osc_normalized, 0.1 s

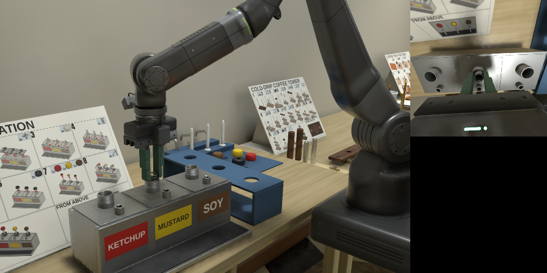R 401 417 159, 0 0 -100, -1 -100 0, 22. Base. Camera -300 997 503, 66 -70 -28, -73 -69 1

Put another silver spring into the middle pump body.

[0.000, 0.000, 0.000, 0.000, 0.000, 0.000, 0.29, 0.000, 0.000, 0.000]
